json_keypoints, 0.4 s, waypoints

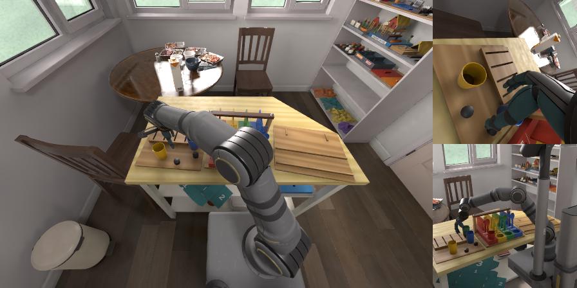R 442 354 131, -17 -15 -98, 93 29 -20, 68, tips 12 -1 104, 18 79 105, 4 80 105. Base. Head 0 52. Camera 15 160 644, 62 0 -78, 0 -100 0
{"arm": {"points": [461.8, 371.0, 248.3, 400.8, 340.8, 140.1, 482.8, 366.3, 122.3], "thumb": [12.4, -1.0, 104.4], "index": [18.2, 79.4, 105.3], "middle": [3.7, 79.5, 105.5]}, "base": [0.0, 0.0, 0.000], "head": [0.002, 0.899]}

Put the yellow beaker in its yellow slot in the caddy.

{"arm": {"points": [440.2, 426.1, 252.1, 396.0, 421.7, 132.3, 483.6, 430.0, 132.0], "index": [18.2, 79.6, 105.3], "middle": [3.8, 79.3, 105.4]}}
